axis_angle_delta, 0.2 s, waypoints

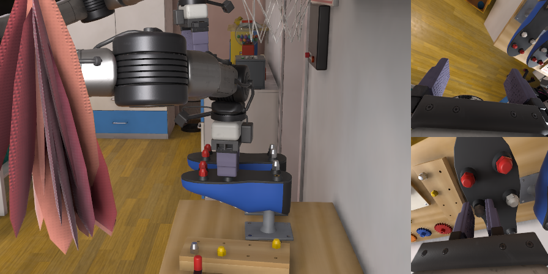R 566 -46 153, 0 0 -100, 33 94 0, 22. L 545 297 362, 5 -4 -100, 13 -99 4, 94. Camera 375 -1044 500, 14 95 -27, 99 -15 -1

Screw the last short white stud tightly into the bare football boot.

right position: 0.0 0.0 0.0; rotation: 0.00 0.00 1.00 31.5
left position: 0.0 0.0 0.0
